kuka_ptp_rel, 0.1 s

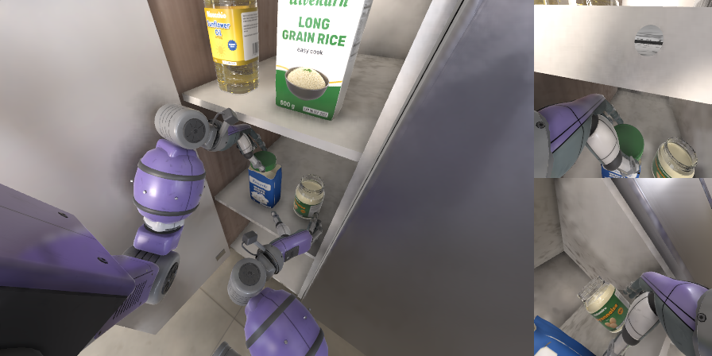R joints 60 -6 -73 85 -61 -85 162, 528 143 55, 83 46 -31, 48 -88 0, 96, tips 15 -12 123, 21 106 124, 4 106 125, -13 107 122. L joints 55 20 20 129 34 -95 45, 558 273 191, 30 -52 -80, -86 -50 0, 45, tips 15 -5 125, 15 -85 126, 6 -45 63, -10 -43 56. Torso joints 137. Camera 238 45 508, 59 39 -71, 55 -83 0

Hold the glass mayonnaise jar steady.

L: GRIP(30.1)
